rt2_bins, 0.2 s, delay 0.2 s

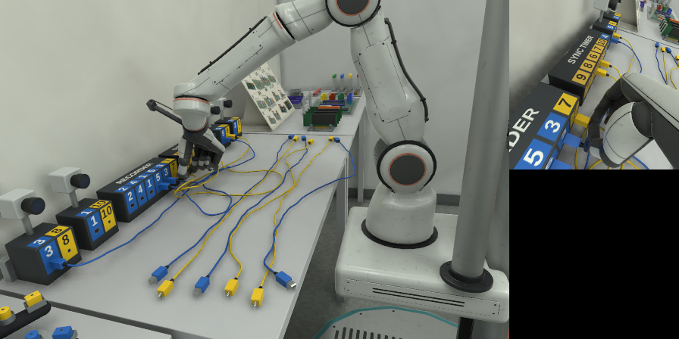R 650 -40 33, 36 12 -92, 1 -99 -13, 0, tips 24 55 155, 26 76 157, 9 62 101, -14 58 90, -31 56 81. Base. Camera 86 826 429, 35 -87 -36, -94 -34 -8

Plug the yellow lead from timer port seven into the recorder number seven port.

0 130 128 128 128 128 128 254 128 128 128 128 127 128 128 128 127 128 128 127 129 129 127 128 128 128
